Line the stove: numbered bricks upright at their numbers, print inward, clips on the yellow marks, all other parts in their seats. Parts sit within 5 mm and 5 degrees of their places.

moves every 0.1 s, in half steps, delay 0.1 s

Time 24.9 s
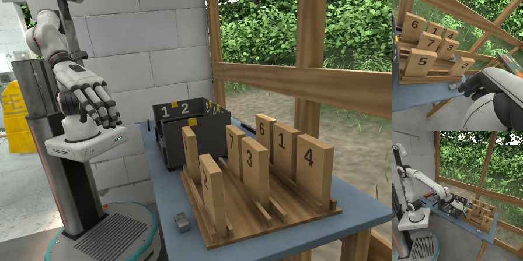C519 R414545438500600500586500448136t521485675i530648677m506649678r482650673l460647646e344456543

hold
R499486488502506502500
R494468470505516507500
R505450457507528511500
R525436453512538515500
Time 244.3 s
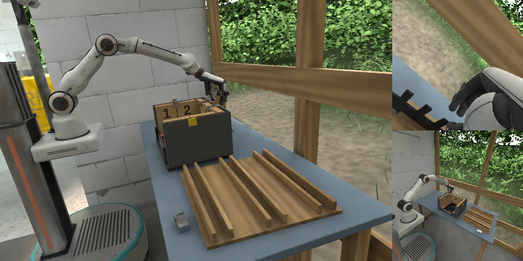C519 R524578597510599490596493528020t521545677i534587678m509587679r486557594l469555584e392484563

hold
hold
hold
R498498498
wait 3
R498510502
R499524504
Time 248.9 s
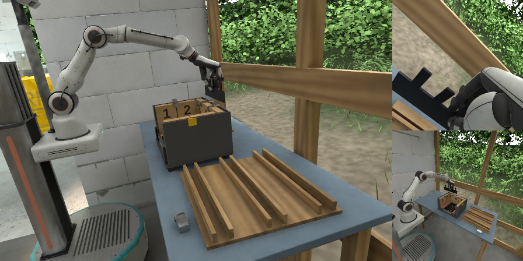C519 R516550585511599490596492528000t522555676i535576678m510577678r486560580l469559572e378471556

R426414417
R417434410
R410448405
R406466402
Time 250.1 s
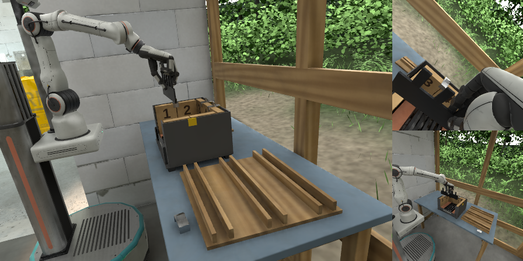C519 R457538525513599490595490528000t522555676i535576678m510577678r486560580l469559572e322455547

R401534411494500499500
R405550422494500497500
R415568438496500497500
R448594482
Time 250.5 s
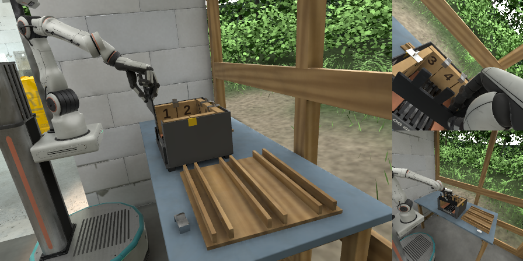C519 R437549508518598488595486529000t522555676i535576678m510576678r486560580l469559572e314457555

R486606526
R502592541
R503558531
R499526516
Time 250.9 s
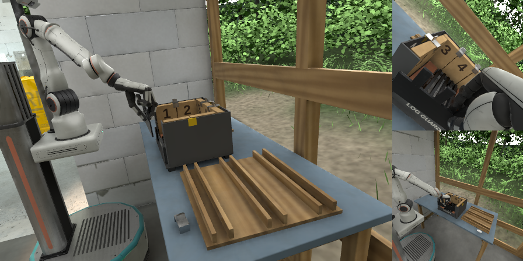C519 R436569513517598487595488529000t522555676i535576678m510576678r486560580l469559572e318456551

hold
R498496502500500500500
hold
hold
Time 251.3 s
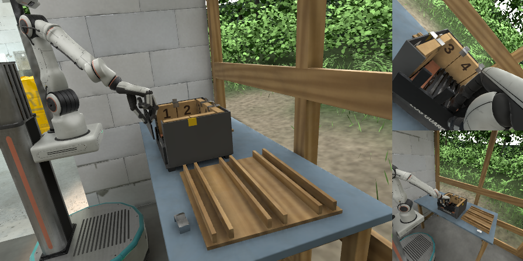C519 R436570514517598487595488529000t522555676i535576678m510576678r486560580l469559572e319456551

hold
hold
R498496500
R500498500
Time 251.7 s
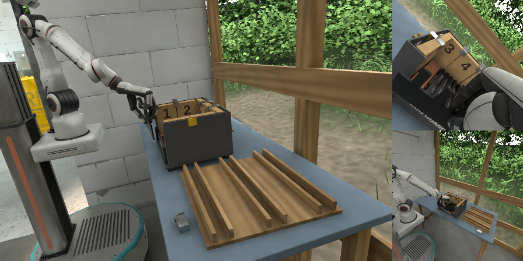C519 R436570514516598487595488529000t522555676i535576678m510576678r486560580l469559572e319456551

hold
hold
hold
R523494508501504496500
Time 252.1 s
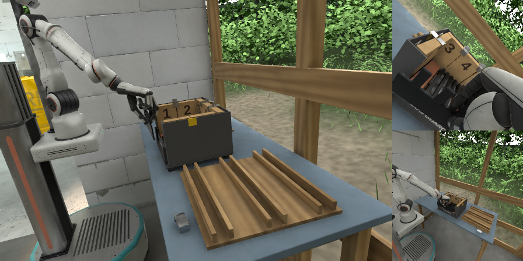C519 R436571514516598487595488529000t522555676i535576678m510576678r486560580l469559572e319456551

R545494513501506492500
R546498515501504494500
R533502511t504531487i495484493r500501499
R517512505
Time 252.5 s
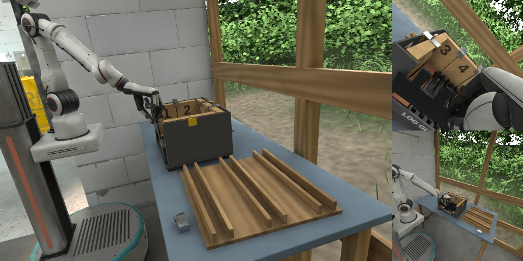C519 R445572517519597487595485526000t522555676i534576678m510576678r486560580l469559572e325455547

R504520503
R497516508
R496506512
R497510508502500498500
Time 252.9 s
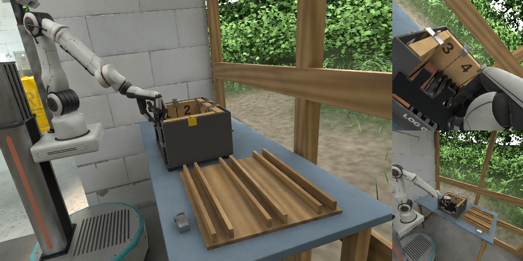C519 R446576518519597487595485526000t521555676i533576678m510577678r486561579l469559572e328455546

R500524500504500501500
R501544492505500507500
R502556490507500509500
R501552494505500507500
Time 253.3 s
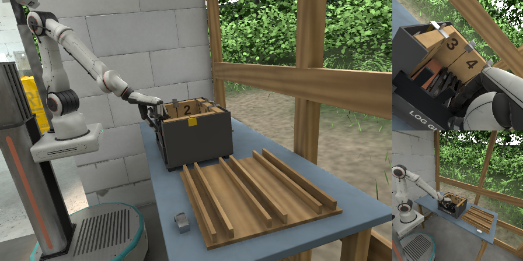C519 R446586517515598490596488525000t521555676i533576678m510576678r486561579l469559572e337456541

R498540500
R498522502
R496512501
R498502500
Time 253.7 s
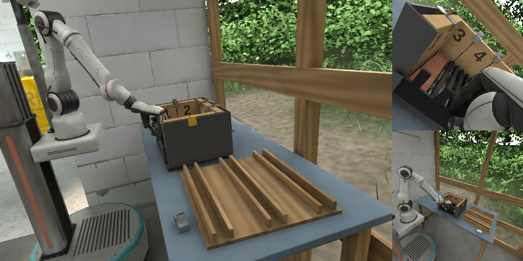C519 R446594517514599491596489525000t521555676i533576678m510576678r486561579l469559572e344457538

hold
hold
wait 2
Rt504529488i497486494m497486492
Rt503521492i498490495m498489494l500500499
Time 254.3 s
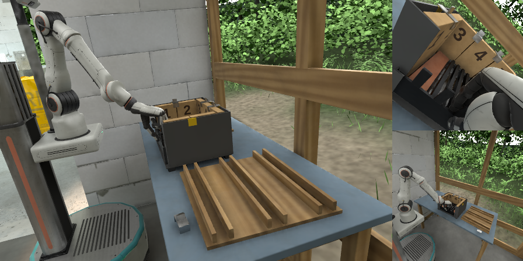C519 R446594517514599491596489525000t521555676i533576678m510577678r486561579l469559572e344457538

Rt503515495i499493497m499492496
Rt503512497i499494498m500494497
Rt502509497i499495498m499495497l501500500
Rt501508498i499497499
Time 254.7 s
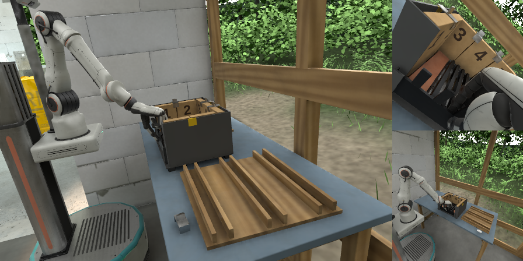C519 R446594517514599491596489525001t523554677i534576678m509577678r486561579l468559572e344457538

Rt500507498m500498499
Rt499506498m500499500
R498502502t499504499i499497499
Rt500501500i500499500m500499500
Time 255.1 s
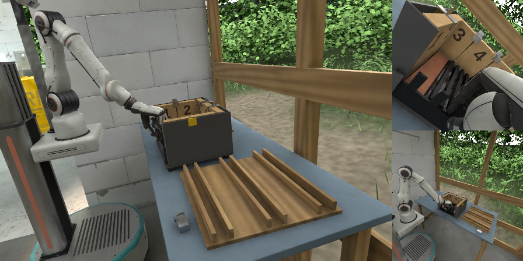C519 R446594517514599491596489525001t523554677i534577678m508576678r486561579l469559572e344457538

R498498502t500499500i500501500m500500499
R498500502500500502500t500499500i500501500m500501499
R498498500t500498500i500502500m500502500
R498486500t500498500i500503500m500503500
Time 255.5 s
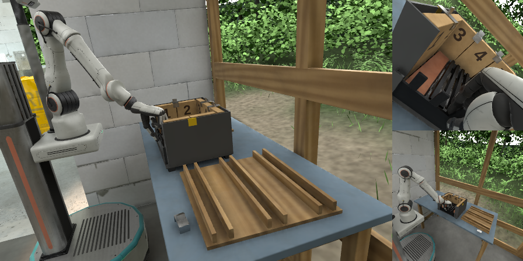C519 R446594517513599491596490525004t522552677i534579678m508577677r486561579l469559572e344457538

R498470500t500495500i500506500m500507500r500499502l500499502
R500452500t500495500i500506500m500507500l501496504
R500438500t499496500r500497509l500499506
R500434500m500503501r500498506l502497506
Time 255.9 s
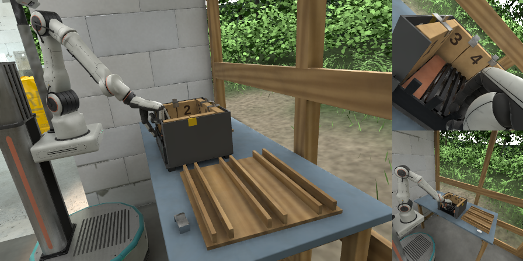C519 R446584517513599491596489525017t522547677i534585678m509585677r486559583l469557576e336455542

R498438500t499500500r500496506l501499507
R498446500r500498505l501499506
R500452500
R500470500
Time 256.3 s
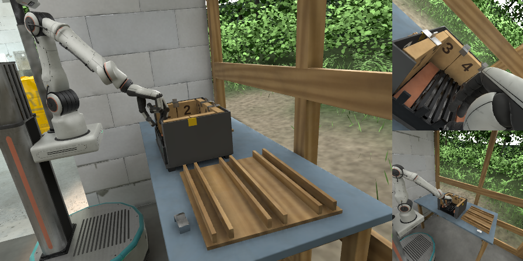C519 R445572517514599491596489525018t521547677i534586678m509586678r486556591l470555583e328455546

Rr500501502l500500501
Rr500501502
Rr500501502
hold
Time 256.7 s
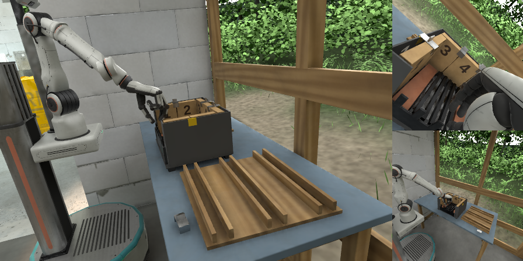C519 R445571517513599491596490525018t521547677i534586678m509586678r486557594l469555584e327455546

Rl501500500
Rt500498500i500503501m500499499
Rt500485503i499519504m499490492
Rt499464503i496539503m499475465
Rt501453501i493549499m500479445
Rt501456496i494540495m501491446
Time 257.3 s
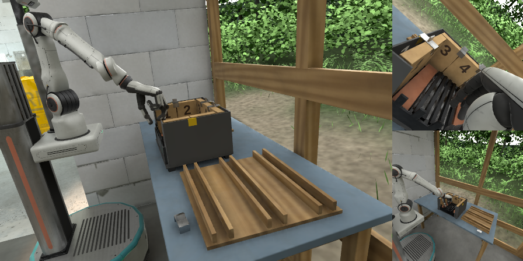C519 R445571517513599491596490525048t521521680i531617682m507565652r486557594l470555584e327455546

Rt501472494i492522494m501500469
Rm501499488
Rt500495498m501500494
hold
